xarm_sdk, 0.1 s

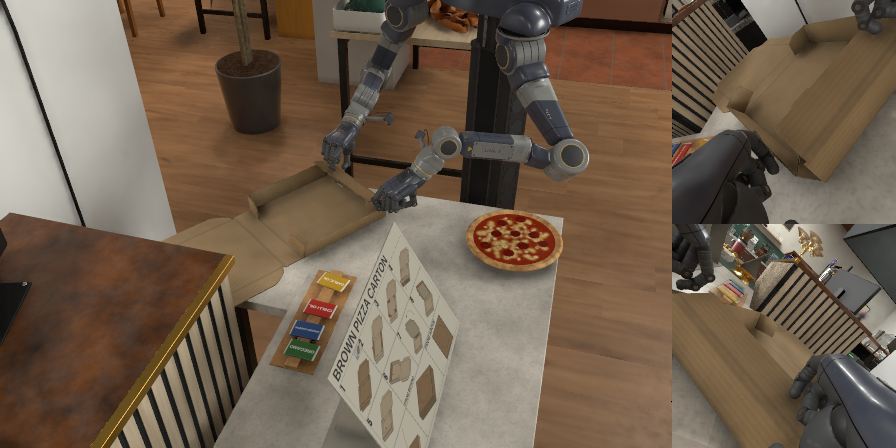R 466 -82 50, 42 13 -90, 83 34 44, 29, tips 16 16 107, 16 78 108, 6 44 74, -10 40 66, -21 39 59. L 467 156 42, 4 -7 -100, -91 41 -6, 30, tips 16 -16 107, 16 -78 107, 6 -43 74, -10 -40 66, -22 -39 60. Base. Camera 1433 1200 1121, -47 -63 -62, -78 63 -5
right.set_servo_cartesian([465.8, -81.7, 50.1, 154.1, 1.9, 111.4])
right.set_gripper_position(261)
right.move_thumb(16.2, 16.4, 106.9)
right.move_index(15.9, 78.1, 107.6)
right.move_middle(6.2, 43.6, 74.4)
right.move_ring(-10.0, 40.1, 65.9)
right.move_little(-21.3, 39.0, 59.5)
left.set_servo_cartesian([467.3, 155.7, 42.3, -176.3, -3.0, -114.4])
left.set_gripper_position(265)
left.move_thumb(16.2, -15.7, 107.0)
left.move_index(16.1, -78.0, 107.1)
left.move_middle(6.1, -43.3, 74.3)
left.move_ring(-9.8, -40.4, 65.9)
left.move_little(-21.7, -39.0, 59.6)
base.move(0.0, 0.0, 0.0)

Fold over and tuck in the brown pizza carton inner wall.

right.set_servo_cartesian([466.6, -83.2, 45.9, 154.9, 2.0, 111.3])
right.set_gripper_position(274)
right.move_thumb(15.8, 16.5, 106.9)
right.move_index(15.0, 80.3, 109.2)
right.move_middle(5.7, 43.7, 74.3)
right.move_ring(-10.1, 41.0, 66.0)
right.move_little(-20.5, 39.1, 59.6)
left.set_servo_cartesian([467.2, 146.4, 29.5, -178.2, -3.7, -114.3])
left.set_gripper_position(267)
left.move_thumb(16.3, -15.8, 106.9)
left.move_index(15.9, -77.5, 107.5)
left.move_middle(6.6, -43.4, 74.4)
left.move_ring(-9.9, -40.0, 65.9)
left.move_little(-21.4, -39.0, 60.0)
base.move(0.1, 0.0, 0.0)
